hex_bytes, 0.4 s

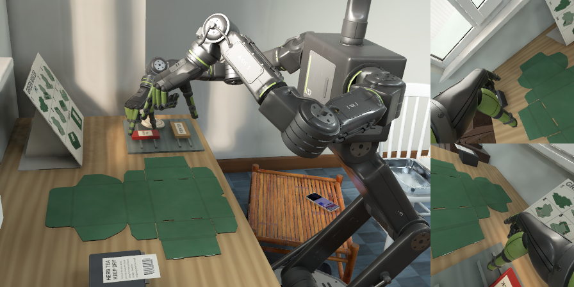R -200 646 1462, 9 98 -19, -57 -11 -81, 72, tips 15 -12 123, 16 105 124, 6 44 75, -10 40 67, -21 38 60. L -77 408 1014, 0 100 0, 97 0 23, 72, tips 15 12 123, 15 -105 124, 6 -44 74, -10 -40 66, -21 -39 60. Base. Camera 739, 3 42 91, 100 -7 0

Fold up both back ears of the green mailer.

A02BE494B8427453ED4188008008008008008008008008008008008008008008007FC801800800800800413800800800800800800800800800800800800800800800800800800
